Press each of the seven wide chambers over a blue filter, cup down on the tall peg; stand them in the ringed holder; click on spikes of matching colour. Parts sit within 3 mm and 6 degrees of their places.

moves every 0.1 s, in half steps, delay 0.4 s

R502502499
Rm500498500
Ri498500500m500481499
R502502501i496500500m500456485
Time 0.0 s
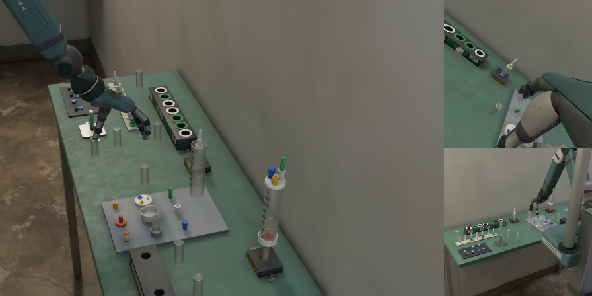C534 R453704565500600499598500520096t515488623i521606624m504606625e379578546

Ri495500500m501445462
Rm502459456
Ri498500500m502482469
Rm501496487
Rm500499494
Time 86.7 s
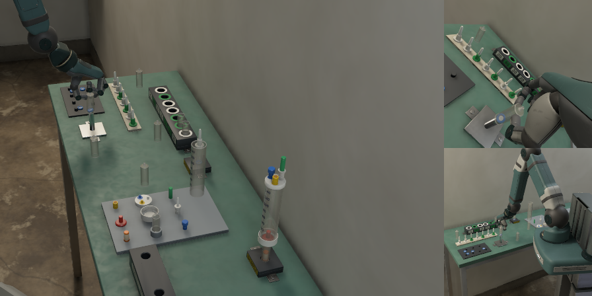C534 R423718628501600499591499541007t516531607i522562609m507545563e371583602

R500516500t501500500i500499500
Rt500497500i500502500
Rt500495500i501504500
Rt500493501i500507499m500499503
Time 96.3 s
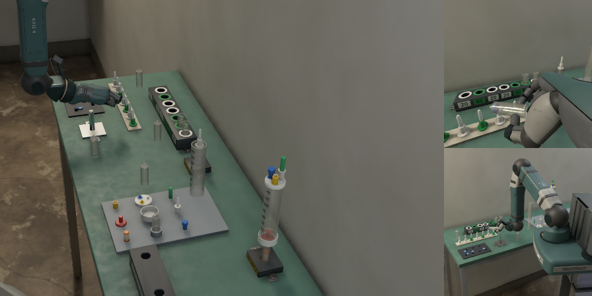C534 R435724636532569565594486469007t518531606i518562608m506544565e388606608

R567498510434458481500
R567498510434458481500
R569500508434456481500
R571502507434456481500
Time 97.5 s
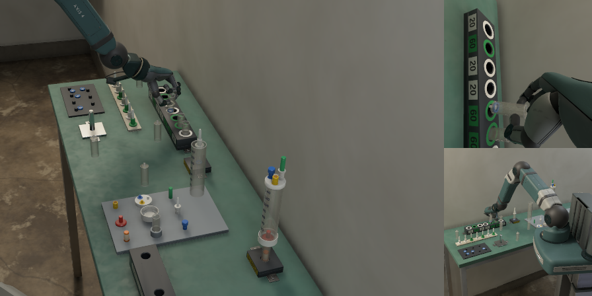C534 R483723638553581474555491583007t518531606i518562608m506544565e390610607

hold
R500508500499498496500
R498514501498496492500
R498518501
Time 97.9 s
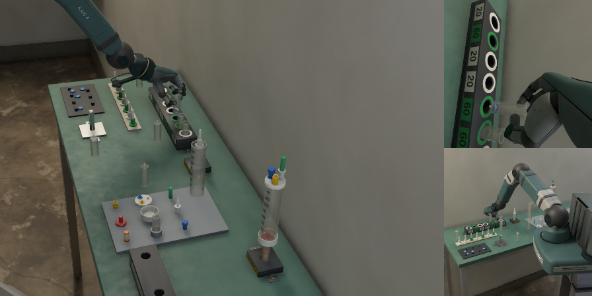C534 R486723638556578471551495586007t518531606i518562608m506544565e392613607

R500520500
R500522500
R500526500
R501528502
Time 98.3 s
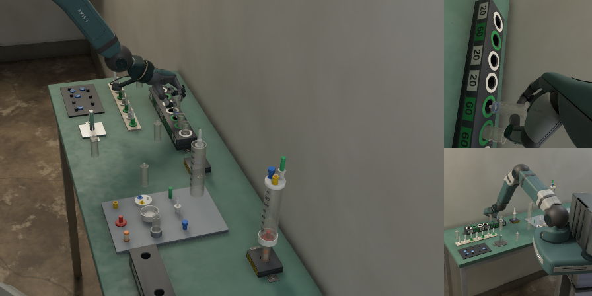C534 R485724638559576471550494587007t518531606i518562608m506544565e392614607

R501530502
R500522500
hold
hold
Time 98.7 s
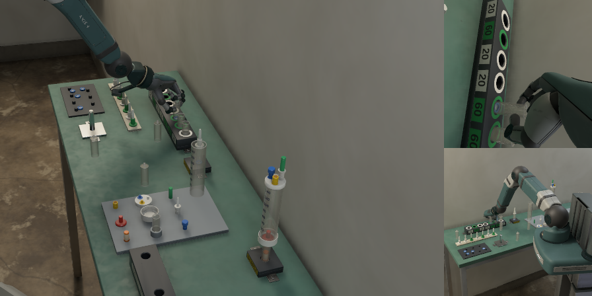C534 R485728638559576472550494587007t518531606i518562608m506544565e393617608

hold
Rt500501499i500498499
Rt500500499i500499500
Rt500498500i500502500
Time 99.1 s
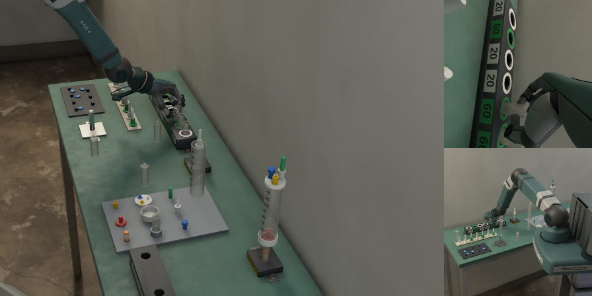C534 R485732638559576472550494587007t518531606i518562608m506544565e394621608

Rt500495501i500504500
Rt500495502i500504500
Rt500497500i500504500m500500501
Ri499502500m500500505
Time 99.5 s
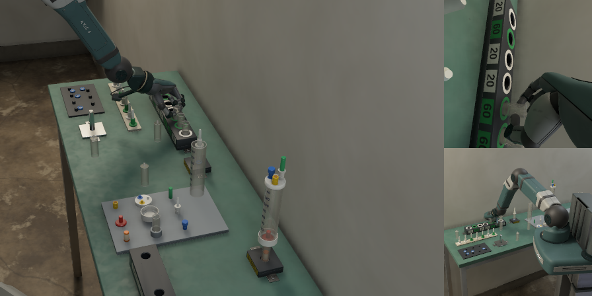C534 R485732638559576472550494587008t518530606i518563608m506544565e394621608

Rm500500506
R501490502m500500506
R501470502m500500504
R493460504t500501500i500499500m500500503
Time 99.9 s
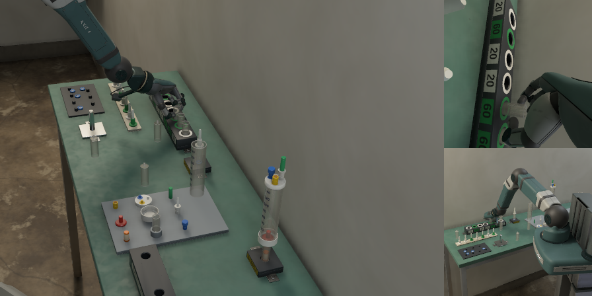C534 R485732638559576472550494587015t518526607i518568608m506544566e394621608

R477466513503500503500m500500502
R453480525506500507500
R430490538511500511500
R413496545513502515500
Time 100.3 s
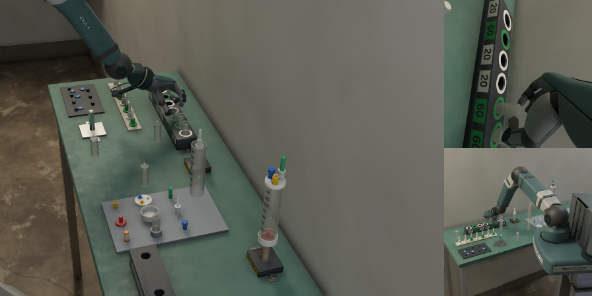C534 R485728639559576472549494587015t518526607i517568608m506543573e393618608

R406498549515502517500
R406504551516504519500
R406508551517504522500
R406510551515506523500
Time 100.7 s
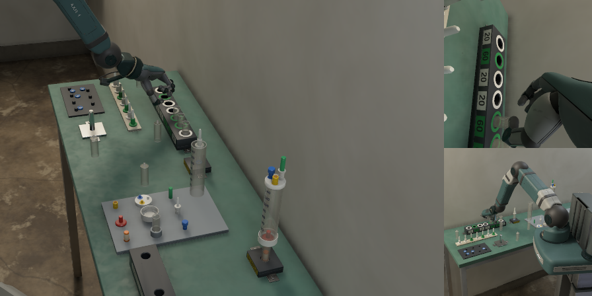C534 R474724645555580476550492586014t518526607i517567608m506543574e389610610

R406510551515506525500
R407512553515506525500
R407516553513506525500
R407518553511506524500
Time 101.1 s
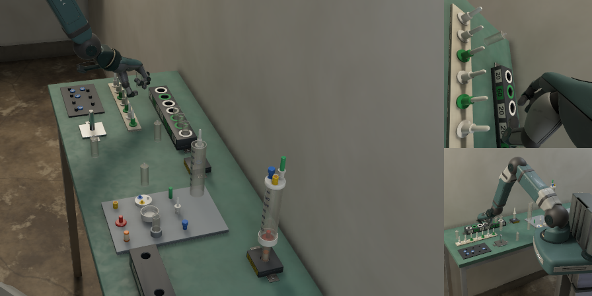C534 R456724654544588483553489584014t518526607i517567608m506543574e382603615

R409520552511506524500
R406522551508506523500
R406524551508504523500
R407528553506502521500
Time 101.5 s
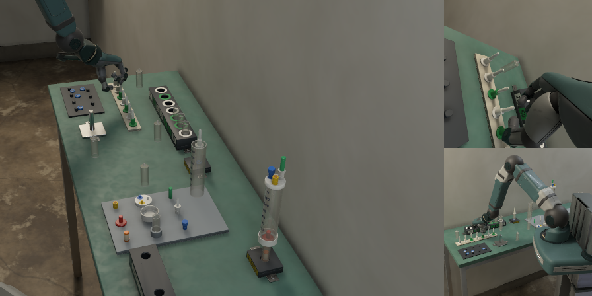C534 R434727665526596492559491580014t518526607i517567608m506543574e376599621

R409534552505500517500
R419534545504498515500
R435530537503498512500
R459522524
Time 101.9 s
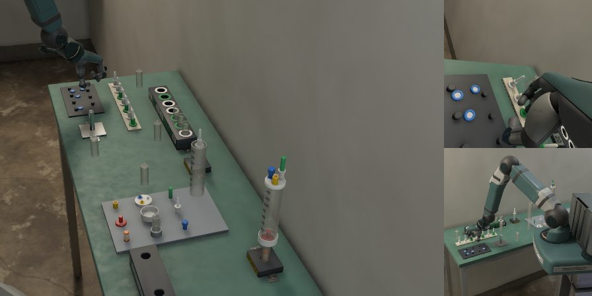C534 R414731676510599498563495577014t518526607i517567608m506543574e370599627

R481512514
hold
hold
hold
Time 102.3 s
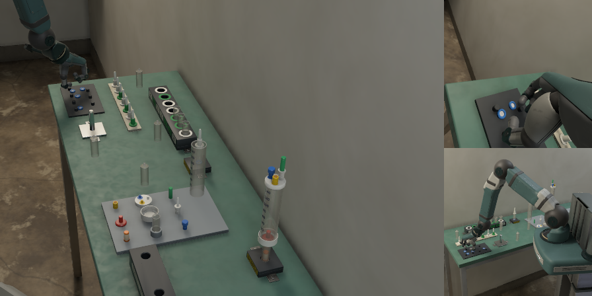C534 R400737683501600500563500578014t518526607i517567608m506543574e365602635

R500516500
R500528500
R502532499
R502526499
R500516500500500500500
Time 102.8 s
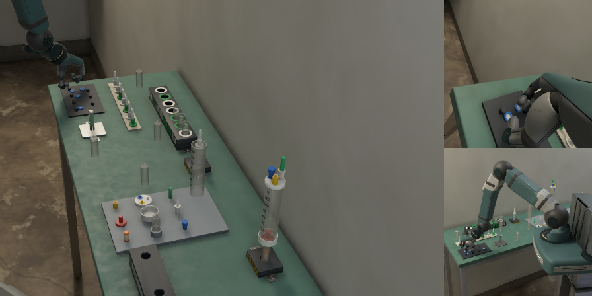C534 R397738685500600500562500578014t518526607i517567608m506543574e364603637

R500506500
hold
Rt500505500i501495500
hold
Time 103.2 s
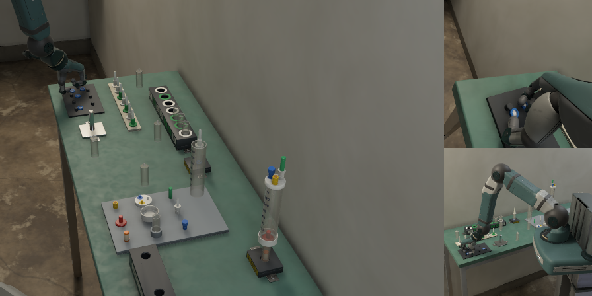C534 R397743685500600500562500578014t518526607i517567608m506543574e365608639

Ri501495500
Rt500502500i500495500
Ri500495500
Rt500502500i500495500
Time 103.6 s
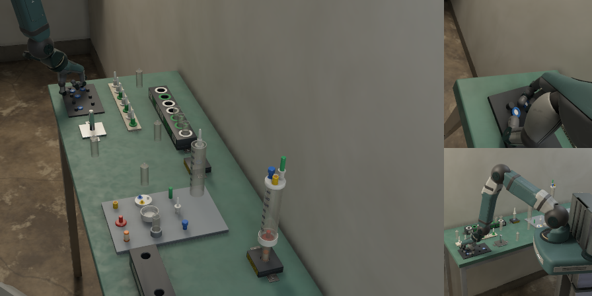C534 R397744685500600500562500578011t518529607i518565608m506543574e366608639

Rt500499499i500499499
Rt500502498i500497498m500500499
Rt501505497i501496497m500500497
hold
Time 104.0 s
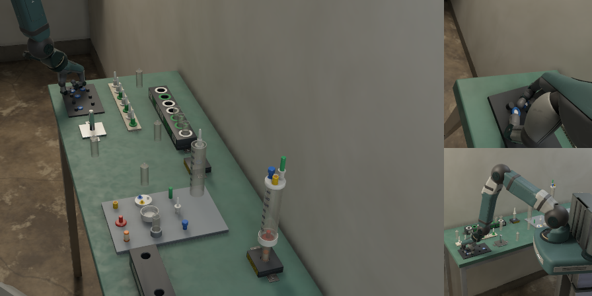C534 R397744685500600500562500578006t518531607i518559608m506543574e366608639

R502500499i501495497m500500497
R502486499m500500497
R506468492500502500500m500500497
R516454467500508500500t500504497m500500497
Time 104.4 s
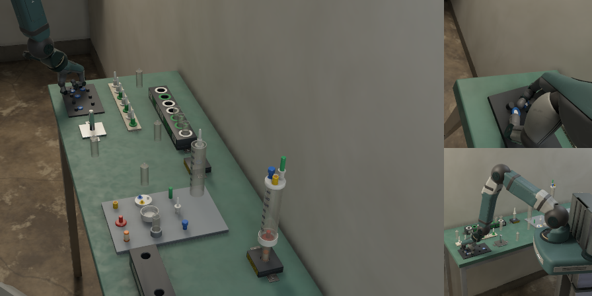C534 R397744685500600500562500578005t518531607i518559608m506543572e366608639

R529448440500514500500
R538452419498518501500m500500497
R545460409498522501500
R547468402500524500500m500500497
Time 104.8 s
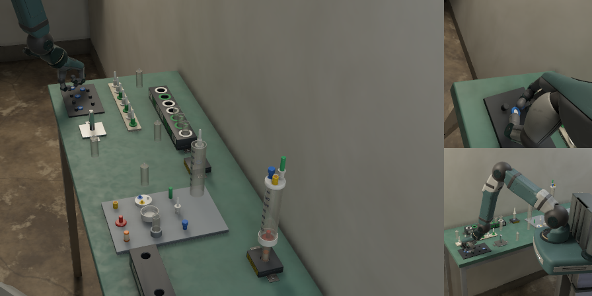C534 R398740683500600500563500577005t518532607i518560608m506544568e365605637

R548474397500524500500
R550482395498526501500
R552488394498526501500m500501499
R552492394498526501500
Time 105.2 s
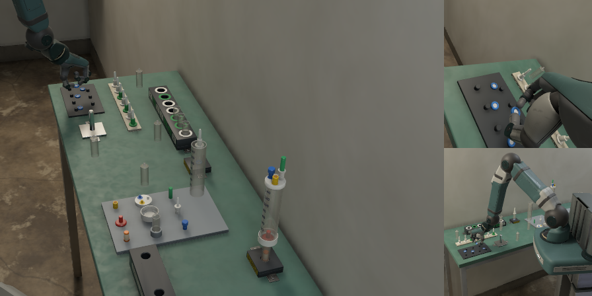C534 R404731669500600500572500570005t518532607i518560608m506544566e367595627

R548496397500526500500
R540502412500522500500
R533506433500518500500
R520506461
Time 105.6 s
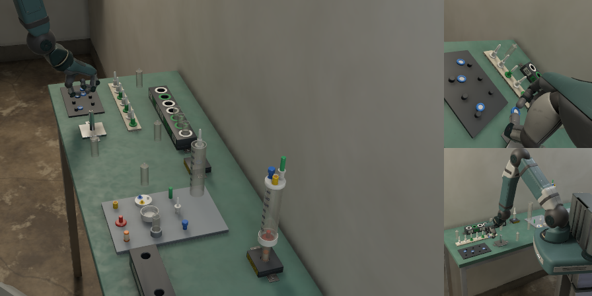C534 R414726648500600500583500555005t518532607i518560608m506544564e371590615

hold
hold
hold
hold
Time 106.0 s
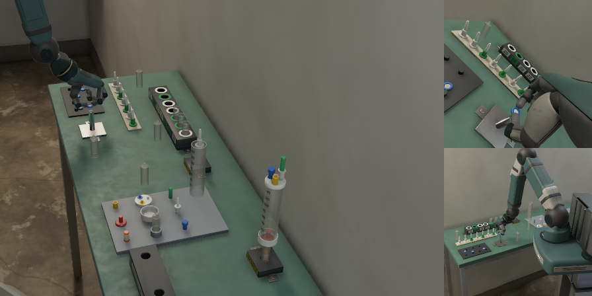C534 R422726630500600501592500540005t518532607i518560608m506545563e375589605

R502502499500500500500
hold
R502502499
hold
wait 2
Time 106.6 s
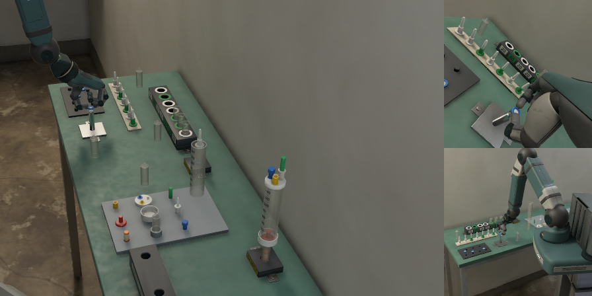C534 R423726629500600500592500540005t518532607i518560608m506545563e376589604

R502508501
R502514501
R502514499
R500512500t499502499i501495498
Rt500501499i501498499
Rt500499500i500501500
Rt500496500i499504500
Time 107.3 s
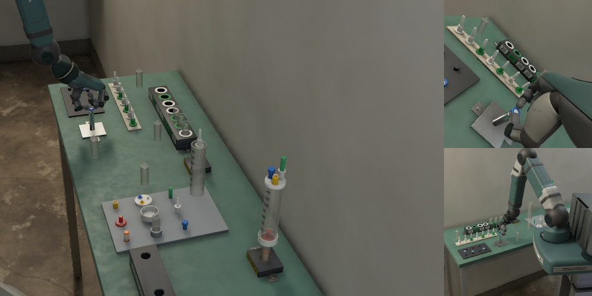C534 R423727629500600500592500540005t518532607i518560608m506545563e377590604

Rt500494500i499506500
Rt500494501i499507500m500499505
Rt499497500m500500506
Rm500500506
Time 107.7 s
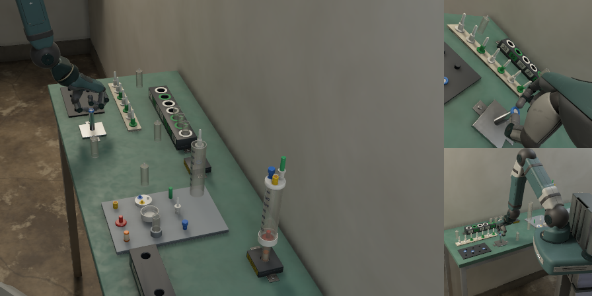C534 R423728629500600500592500540006t518532607i519560608m506545563e377591605

Rm500500506
Rm500499505
hold
Rm500500502
